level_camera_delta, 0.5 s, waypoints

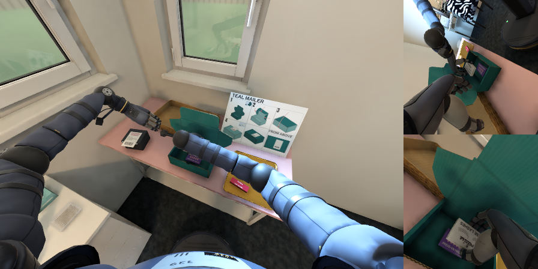R -47 587 430, 0 100 0, 38 0 92, 50, tips 15 13 124, 21 78 125, 4 78 125, -13 78 121, -27 74 110. L -266 480 498, 19 87 46, -85 -9 51, 76, tips 15 -2 124, 21 -92 126, 4 -92 125, -12 -93 122, -27 -94 107. Base. Head 2 48. Camera 1462, 0 74 67, 100 0 0

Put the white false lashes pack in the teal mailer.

R500574500500500500485t500515498i499492499m500495499r500499501l500500500 L501500500500500500501t500500500i500500500m500500500r500500500l500500500 B500500500 E501500
